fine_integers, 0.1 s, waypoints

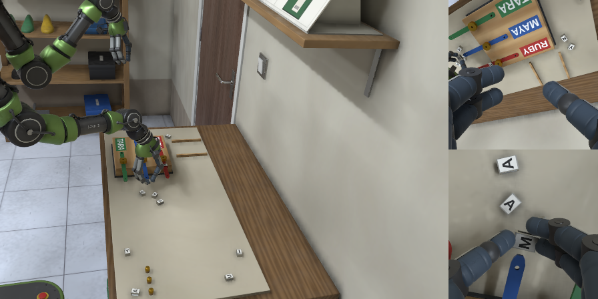R 582 -7 73, 0 -22 -97, -94 -32 7, 13, tips 0 -16 145, 12 11 145, -12 18 147. L 532 346 389, 18 -23 -96, 53 84 -11, 35, tips 0 27 145, 12 -25 147, -12 -26 146. Base. Camera 421 -1261 957, 28 82 -51, 96 -27 10
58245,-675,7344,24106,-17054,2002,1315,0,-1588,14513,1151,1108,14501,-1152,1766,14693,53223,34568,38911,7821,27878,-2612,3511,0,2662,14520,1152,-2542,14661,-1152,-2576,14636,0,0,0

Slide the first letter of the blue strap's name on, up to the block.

58372,-136,7166,24015,-17184,1955,58,0,-1321,14510,1152,1282,14585,-1152,1179,14498,53237,34476,38939,7823,27883,-2598,3534,0,2610,14525,1151,-2474,14651,-1151,-2637,14717,-65,-3,0
